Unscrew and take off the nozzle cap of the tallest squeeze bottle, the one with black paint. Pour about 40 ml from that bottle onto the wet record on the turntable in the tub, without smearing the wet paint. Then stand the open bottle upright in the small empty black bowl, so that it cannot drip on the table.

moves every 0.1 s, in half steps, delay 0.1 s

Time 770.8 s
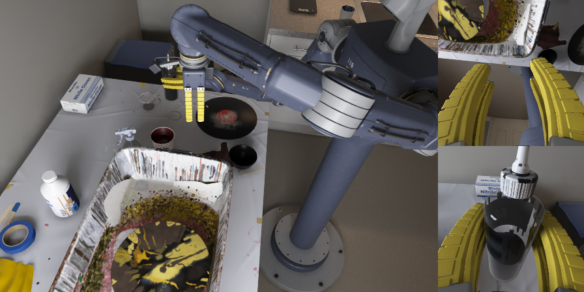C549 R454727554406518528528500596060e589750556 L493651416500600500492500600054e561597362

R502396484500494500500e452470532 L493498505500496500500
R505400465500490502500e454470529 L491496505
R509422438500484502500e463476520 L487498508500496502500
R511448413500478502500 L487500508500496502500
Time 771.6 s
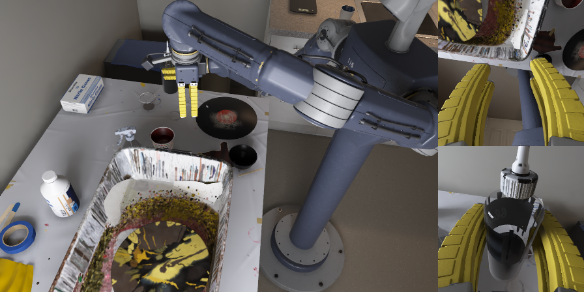C549 R459700524401517501501500600060e574742562 L488651419500600500487500599054e557598369

R518498390500470500500 L482506513
R516498390500470502500 L482506513500496502500
R517498388500470502500 L481510511500496502500
R518496390500470500500e474492492 L481510511500496500500
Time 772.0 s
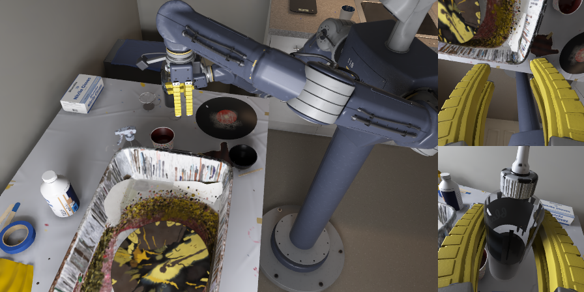C549 R462700504403516483483500599060e572742560 L485652422500600500484500599054e556599372

R518496390498468500500e457464525 L483512511
R518496390498468500500e437436554 L485512510500496500500
R518498390500468502500e424418558 L487512508
R518498392502470500500e416412547 L487510508500496502500
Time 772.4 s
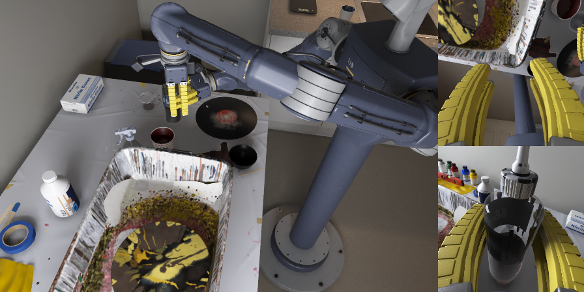C549 R466699477409515461460500592060e559731565 L481655424500600500481500598054e553602377

R518498392500468500500e412408532 L489510508
R520498392500468500500e410404518 L489510508500496500500
R518498392500468500500e409404502 L489510506
R518498392502470500500e411404487 L491508505500496500500
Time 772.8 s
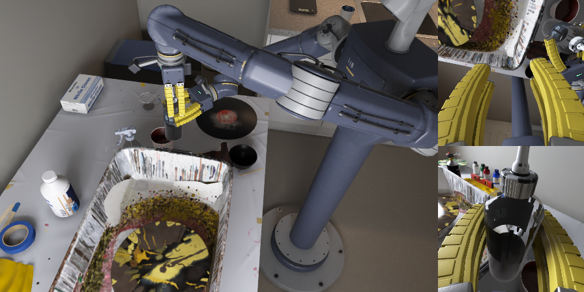C549 R469699457418515445444500583060e546718569 L479657426500600500479500598054e552603379

R520498392502470500500e415406475 L494508503
R519498396500470500500e422410465 L494508503500496502500
R514496409500472500500e436424463 L494506503
R513496423502478500500e450438461 L495504505500498500500
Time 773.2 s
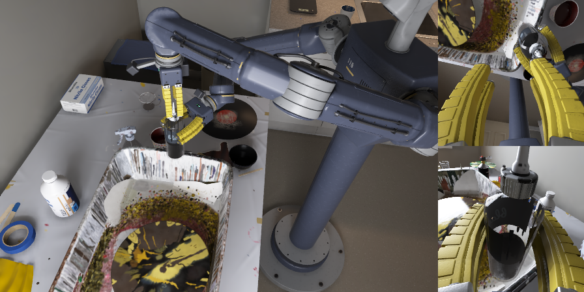C549 R473699435431515429428500570060e529700563 L477659426500600500477500597054e550605381

R510496446502484500500e465456471 L496502503500496500500
R505498467500490500500e479472481 L498502502
R502498484500494500500 L498502500
L498502500500498500500
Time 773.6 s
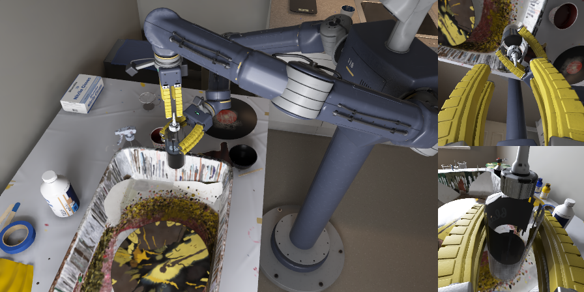C549 R475699425439515423422499562060e521691557 L477659427500600500475500597054e550605382

hold
hold
L500506502500500500492
L500516502
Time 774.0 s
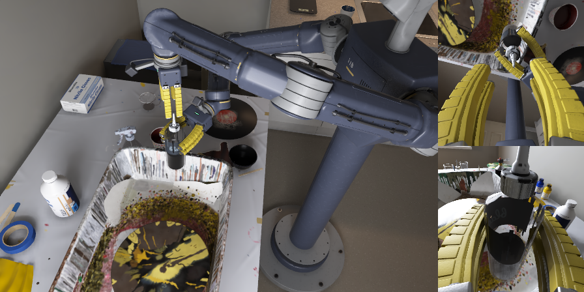C549 R474698425439515422421499562060e520690557 L476660427500600500474500597054e550606382

L502534502
L502550500
L502562502
L500566502
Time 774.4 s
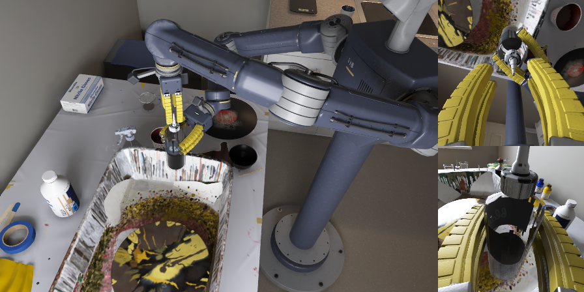C549 R474698425439515422421499562060e520690557 L476668427500600500474500597047e549609380

R502498500 L500562502
L502554502
L502540502
L500524502
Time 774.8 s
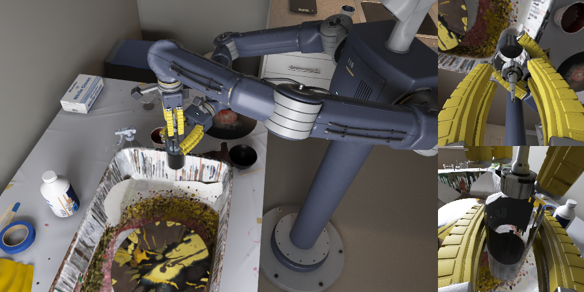C549 R475698425439515422421499562060e520690557 L477680428500600500474500597047e547616378

L500510500
hold
hold
L500500500500500500464
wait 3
